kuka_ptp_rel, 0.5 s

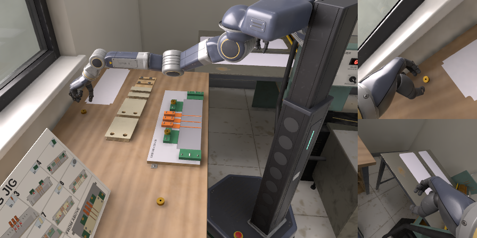R joints 105 42 -82 136 35 -96 28, 342 -339 996, -1 0 -100, 94 -34 0, 37, tips 15 21 125, 24 73 126, 6 72 125, -10 41 66, -21 39 59. L joints 18 63 51 40 -42 -54 -3, 619 574 900, -1 -1 -100, -71 -71 1, 39, tips 15 -20 124, 24 -74 126, 6 -73 126, -10 -40 66, -21 -39 59. Torso joints 618. Base. Camera -470 918 1578, 62 -51 -60, -64 -77 1

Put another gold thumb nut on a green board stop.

R: PTP_REL {A1 -0.13, A2 0.02, A3 0.00, A4 0.02, A5 -0.07, A6 -0.06, A7 0.10}
R: GRIP(36.9)
L: PTP_REL {A1 1.25, A2 0.31, A3 -0.48, A4 -2.62, A5 -0.35, A6 1.41, A7 0.94}
L: GRIP(38.9)
